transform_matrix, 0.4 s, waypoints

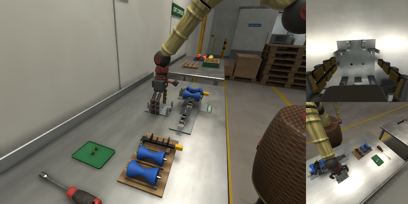R 673 157 8, 0 -1 -100, 40 -91 0, 132. Base. Camera 156 702 411, 65 -62 -44, -68 -74 3
matrix: 0.915 0.404 -0.004 0.673 0.404 -0.915 -0.007 0.157 -0.006 0.005 -1.000 0.008; gripper: 0.132
base: 0.000 0.000 0.000

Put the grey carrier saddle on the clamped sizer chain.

matrix: 0.915 0.405 0.004 0.672 0.405 -0.915 -0.003 0.156 0.002 0.004 -1.000 0.007; gripper: 0.110
